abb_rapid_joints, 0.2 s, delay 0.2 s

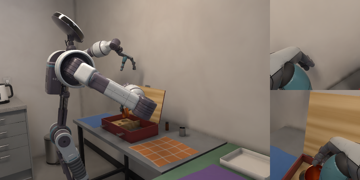R joints 61 46 -76 133 39 -61 78, 451 46 998, -20 41 -89, 94 32 -6, 50, tips 22 22 153, 30 92 154, 6 93 155. L joints 108 65 -80 122 70 -87 63, 607 276 1307, 0 0 -100, -99 -12 0, 119, tips 22 14 152, 30 -130 154, 6 -130 154. Torso joints 561. Base. Camera -338 -1608 1493, 47 87 -18, 88 -48 -3
T_ROB_R: MoveAbsJ [60.5,45.9,-75.9,132.8,39.0,-61.4,77.5], vmax, fine, tool0;
T_ROB_R: g_MoveTo 50.1;
T_ROB_R: Set_thumb [21.7,21.8,153.1];
T_ROB_R: Set_index [30.4,91.9,154.5];
T_ROB_R: Set_middle [6.2,92.7,154.6];
T_ROB_L: MoveAbsJ [108.2,65.2,-80.1,122.2,70.0,-86.9,62.9], vmax, fine, tool0;
T_ROB_L: g_MoveTo 119.0;
T_ROB_L: Set_thumb [21.5,13.7,151.9];
T_ROB_L: Set_index [29.9,-129.7,153.6];
T_ROB_L: Set_middle [5.8,-130.2,154.5];
Set_torso [561.0];
Set_base [0.0,0.0,0.0];

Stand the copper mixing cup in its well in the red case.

T_ROB_R: MoveAbsJ [50.8,42.7,-72.7,134.1,21.1,-63.9,96.5], vmax, fine, tool0;
T_ROB_R: g_MoveTo 35.2;
T_ROB_R: Set_thumb [23.6,47.8,148.0];
T_ROB_R: Set_index [29.8,75.8,151.4];
T_ROB_R: Set_middle [6.5,82.4,151.6];
T_ROB_L: MoveAbsJ [108.2,65.2,-80.1,122.3,70.0,-86.9,62.9], vmax, fine, tool0;
Set_base [-0.1,-0.2,0.0];
